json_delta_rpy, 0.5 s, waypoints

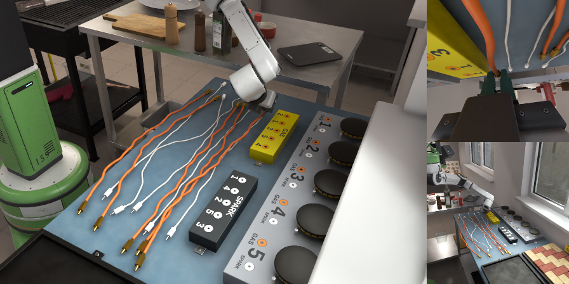R 813 278 59, 8 70 -71, -100 7 -4, 13. Base. Camera 1152 -726 721, -37 70 -61, 88 48 1

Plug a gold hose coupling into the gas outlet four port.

{"arm": {"position": {"x": 10.3, "y": -26.7, "z": 68.1}, "rotation": {"roll": -25.2, "pitch": -3.1, "yaw": 8.8}, "grip": 0.00}, "base": {"forward": 0.0, "left": 0.1, "turn_left": 0.0}}
